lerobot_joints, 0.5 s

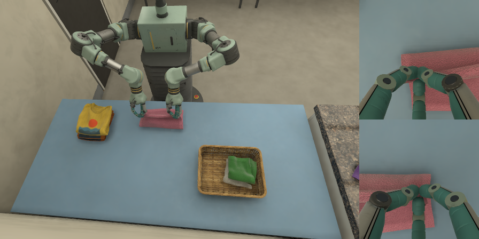R joints 118 23 -125 115 -122 68 16, 533 -105 903, 42 0 -91, -47 -86 -22, 3, tips 0 -8 147, 7 4 147, -10 5 144. L joints 111 26 -115 114 -128 80 2, 534 95 903, 42 0 -91, 34 -93 16, 0, tips 0 4 147, 5 -4 148, -12 -7 146. Torso joints 280. Base. Camera 1082 226 1835, -49 -10 -87, -8 99 -7
{"right_j1.pos": 118.2, "right_j2.pos": 23.4, "right_j3.pos": -125.3, "right_j4.pos": 114.6, "right_j5.pos": -121.7, "right_j6.pos": 68.3, "right_j7.pos": 16.4, "right_grip.pos": 2, "right_thumb_x.pos": 0.0, "right_thumb_y.pos": -8.5, "right_thumb_z.pos": 147.0, "right_index_x.pos": 7.5, "right_index_y.pos": 4.2, "right_index_z.pos": 147.1, "right_middle_x.pos": -10.2, "right_middle_y.pos": 4.8, "right_middle_z.pos": 143.9, "left_j1.pos": 110.7, "left_j2.pos": 25.6, "left_j3.pos": -114.7, "left_j4.pos": 113.8, "left_j5.pos": -128.3, "left_j6.pos": 80.0, "left_j7.pos": 1.5, "left_grip.pos": 0, "left_thumb_x.pos": 0.0, "left_thumb_y.pos": 3.9, "left_thumb_z.pos": 147.2, "left_index_x.pos": 4.9, "left_index_y.pos": -4.4, "left_index_z.pos": 148.1, "left_middle_x.pos": -12.0, "left_middle_y.pos": -6.9, "left_middle_z.pos": 146.1, "t1.pos": 280.0, "forward.pos": 0.0, "left.pos": 0.0, "turn_left.pos": 0.0}

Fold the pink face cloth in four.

{"right_j1.pos": 117.9, "right_j2.pos": 23.4, "right_j3.pos": -126.2, "right_j4.pos": 126.5, "right_j5.pos": -133.9, "right_j6.pos": 72.7, "right_j7.pos": 30.3, "right_grip.pos": 29, "right_thumb_x.pos": 0.0, "right_thumb_y.pos": 23.7, "right_thumb_z.pos": 122.7, "right_index_x.pos": -30.9, "right_index_y.pos": -17.6, "right_index_z.pos": 108.4, "right_middle_x.pos": 22.3, "right_middle_y.pos": -12.8, "right_middle_z.pos": 114.8, "left_j1.pos": 111.0, "left_j2.pos": 25.4, "left_j3.pos": -117.1, "left_j4.pos": 125.3, "left_j5.pos": -137.6, "left_j6.pos": 83.0, "left_j7.pos": 13.7, "left_grip.pos": 34, "left_thumb_x.pos": 0.0, "left_thumb_y.pos": -29.1, "left_thumb_z.pos": 121.5, "left_index_x.pos": -32.9, "left_index_y.pos": 18.8, "left_index_z.pos": 106.3, "left_middle_x.pos": 25.8, "left_middle_y.pos": 14.8, "left_middle_z.pos": 111.7, "t1.pos": 280.6, "forward.pos": 0.0, "left.pos": 0.0, "turn_left.pos": 0.0}
